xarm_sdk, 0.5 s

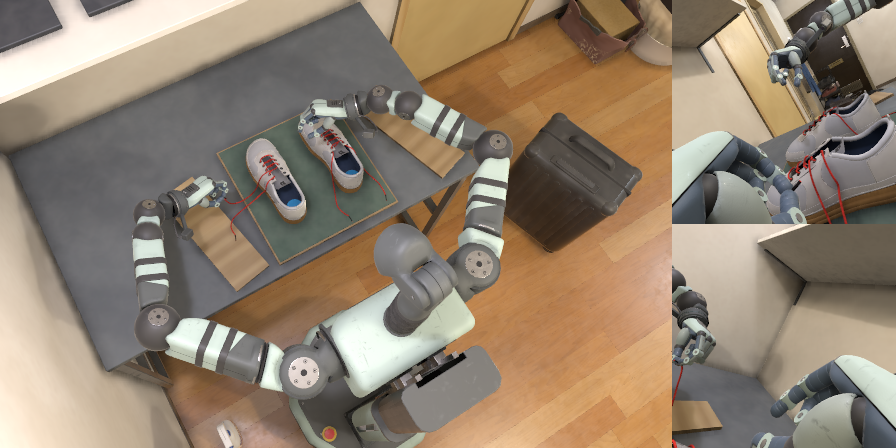R 582 -90 985, -2 67 -74, 61 59 52, 9, tips 13 24 105, 13 54 105, 5 37 62, -8 34 56. L 555 162 911, -19 -54 -82, -44 80 -42, 0, tips 15 -36 91, 16 -46 92, 6 -38 53, -8 -36 47. Base. Camera -30 280 2260, 27 -23 -94, -51 -86 6
right.set_servo_cartesian([582.0, -90.3, 985.3, 144.7, -25.4, 150.8])
right.set_gripper_position(90)
right.move_thumb(12.9, 24.4, 104.5)
right.move_index(13.1, 54.5, 105.2)
right.move_middle(5.3, 36.5, 62.5)
right.move_ring(-8.3, 33.5, 55.6)
left.set_servo_cartesian([555.1, 162.1, 910.5, -153.0, -22.5, -162.3])
left.set_gripper_position(0)
left.move_thumb(14.5, -36.0, 90.9)
left.move_index(15.6, -46.0, 91.7)
left.move_middle(5.7, -38.3, 52.6)
left.move_ring(-8.4, -36.0, 47.0)
base.move(0.0, 0.0, 0.0)

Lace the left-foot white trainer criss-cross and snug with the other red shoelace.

right.set_servo_cartesian([573.6, -95.8, 1008.1, 136.7, -38.1, 146.3])
right.set_gripper_position(92)
right.move_thumb(12.9, 23.7, 104.1)
right.move_index(12.8, 54.8, 105.3)
right.move_middle(5.3, 36.7, 62.1)
right.move_ring(-8.3, 33.5, 55.7)
left.set_servo_cartesian([570.9, 143.3, 956.0, -143.1, -36.4, -151.9])
left.move_thumb(15.7, -43.8, 85.9)
left.move_index(16.9, -38.6, 87.8)
left.move_middle(5.7, -38.3, 52.5)
left.move_ring(-8.4, -36.1, 46.9)
